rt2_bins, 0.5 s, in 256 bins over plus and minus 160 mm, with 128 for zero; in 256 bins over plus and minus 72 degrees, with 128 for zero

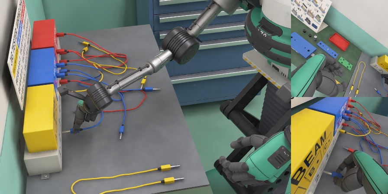R 641 -215 49, 44 -1 -90, -31 -94 -14, 2, tips 15 33 124, 16 57 125, 6 45 63, -10 43 56, -22 42 51. L 422 304 318, 14 -81 -57, -81 -42 40, 25, tips 15 -26 124, 21 -67 126, 4 -67 125, -12 -68 122, -27 -69 109. Base. Camera 804 769 939, -30 -72 -62, -91 41 -3

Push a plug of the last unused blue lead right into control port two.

0 135 126 128 128 128 128 254 128 128 128 128 128 128 128 128 128 128 128 128 128 128 128 128 128 128 128 128 128 187 128 128 128 128 128 128 128 128 128 128 128 128 128 128 128 128 128 128
